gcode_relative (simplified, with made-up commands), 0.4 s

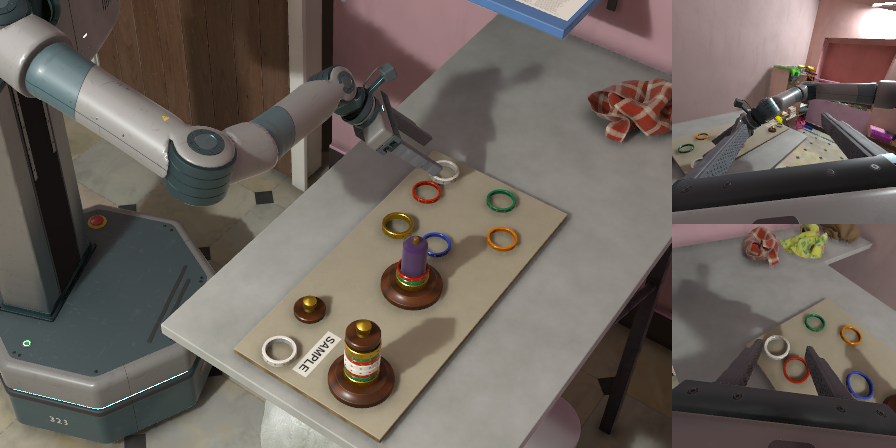R 770 2 84, 66 30 -69, 41 -91 1, 75. L 498 149 318, 21 -98 -7, -92 -22 32, 128. Camera 988 -1554 1510, -17 67 -72, 97 26 1

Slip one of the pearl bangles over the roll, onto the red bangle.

T1 G91 G1 X6.1 Y5.7 Z-8.0 A0.3 B0.1 C0.8 S74.9
